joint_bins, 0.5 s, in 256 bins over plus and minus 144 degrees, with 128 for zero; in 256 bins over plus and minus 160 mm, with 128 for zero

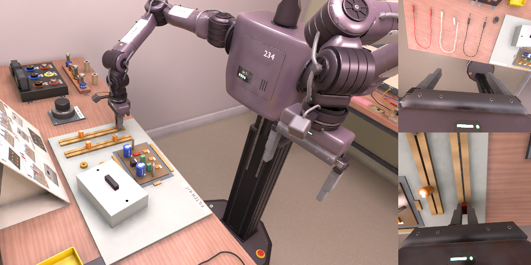R joints 84 81 -113 102 -62 -7 116, 372 -430 37, -1 0 -100, -10 -99 0, 11. L joints -12 141 23 103 -81 49 123, 432 340 429, 0 0 -100, 0 -100 0, 110. Torso joints 793. Base. Camera 870 486 789, -59 -55 -59, -74 65 14

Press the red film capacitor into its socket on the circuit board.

131 130 131 132 122 128 130 0 128 128 128 128 128 128 128 255 128 128 128 128
